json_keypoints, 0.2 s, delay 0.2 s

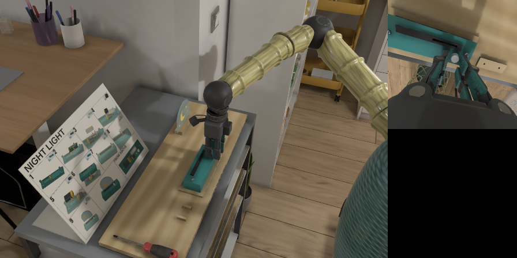R 636 -1 88, 1 0 -100, 21 -98 0, 24. Camera 174 845 1026, 41 -63 -66, -84 -54 0
{"arm": {"points": [635.5, -1.0, 208.3, 631.6, 20.3, 88.2, 640.8, -23.1, 88.4]}}

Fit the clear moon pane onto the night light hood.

{"arm": {"points": [635.6, -0.9, 218.7, 631.0, 23.3, 98.7, 641.5, -25.7, 98.8]}}
